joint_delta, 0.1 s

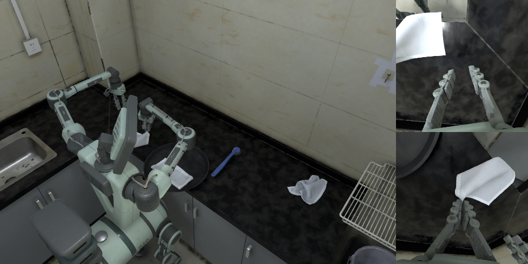R joints 89 -13 -90 70 83 -73 59, 507 289 806, 13 28 -95, -44 88 19, 3. L joints 117 76 -116 85 -81 90 -157, 513 516 846, 0 -5 -100, -27 96 -4, 37. Torso joints 287. Camera -326 -827 2027, 56 48 -68, 65 -76 -1

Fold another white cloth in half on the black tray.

R491522473508479487582502 L512468464567507463511500 T499
